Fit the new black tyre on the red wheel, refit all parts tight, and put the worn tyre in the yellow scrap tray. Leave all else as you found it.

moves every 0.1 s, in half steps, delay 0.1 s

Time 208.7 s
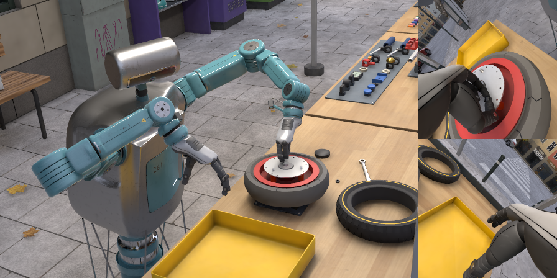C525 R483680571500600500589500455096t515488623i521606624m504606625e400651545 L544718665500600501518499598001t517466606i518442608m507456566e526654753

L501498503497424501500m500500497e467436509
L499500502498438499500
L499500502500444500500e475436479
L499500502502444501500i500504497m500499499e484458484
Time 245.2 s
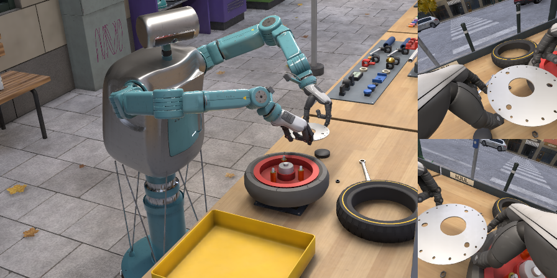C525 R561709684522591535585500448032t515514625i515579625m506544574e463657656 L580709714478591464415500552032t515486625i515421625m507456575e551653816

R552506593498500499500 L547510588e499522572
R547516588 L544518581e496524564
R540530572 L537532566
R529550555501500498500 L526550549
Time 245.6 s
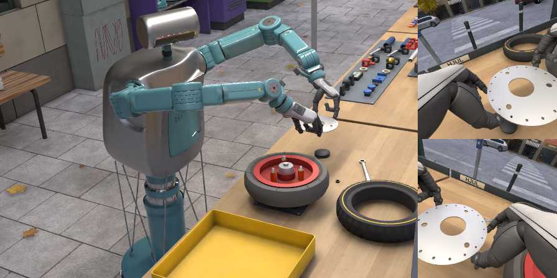C525 R572712702521591535585500448032t515514625i515579626m506544574e475659669 L590712732478590463415500552032t515486625i515421625m507456575e551659829

R518570533e527532529 L514570528
R509582516 L505584512
R504578509 L501580503t502498499
R502566505 L498566499i501501500e506522489
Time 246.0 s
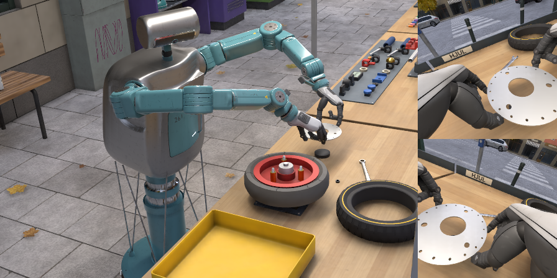C525 R575727708522591535585500448032t515514625i515579626m506544574e480667673 L593728737478590463415500552032t515486625i515421625m507456575e552666831

R500544504i500499499 L496546498e504510489
R501526503 L496528498
R501512503 L496512498i501502500
hold
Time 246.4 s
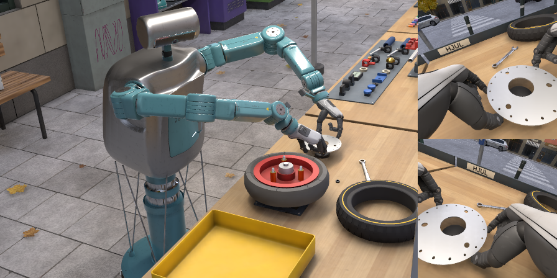C525 R575736708522591535585500448032t515514625i515579625m506544574e480671673 L593736737478590463415500552032t515485624i515420625m507456575e553668829

Lt502499501
hold
Rt503502499 L499500497
R503504504 L499504497498500499500t503500500
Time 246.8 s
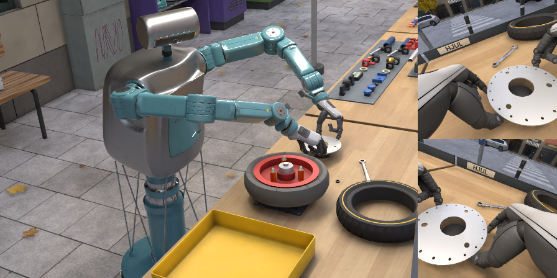C525 R575736708522591535585500448032t515514625i515579625m506544574e480671673 L593736737478590463415500552032t515485625i515420625m507456575e553668829

R504510502498500499500i501500501 L499512497
R504516502 L499520497498500499500
R504520502498500499500 L499524497t502499500
R503520504t503501501i500499500 L499522497e502524501
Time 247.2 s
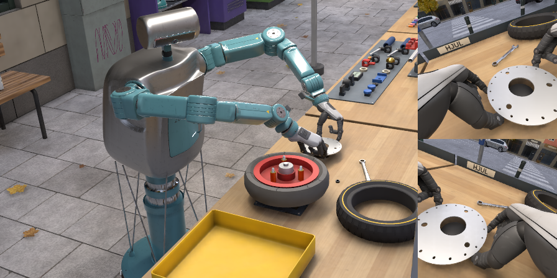C525 R576740708522591534585499448032t515515624i515580626m506544574e481674674 L594740737479590462415501552032t516486624i515421625m507456575e553670828

R503516504 L499518497
R503514504 L499514497498500499500
R501510503 L497510496
R501504503 Lt501499500
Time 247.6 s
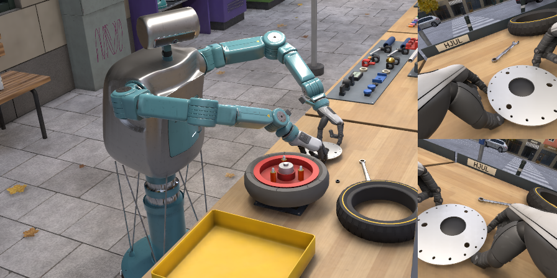C525 R576743708522591534585498448032t515514624i515579626m506544574e481676674 L594743737479590462415502552032t516486624i515421625m507456575e554673829

L496506498i500502500
hold
hold
R498502499 L500506500
R495500493i500499499 L503506504
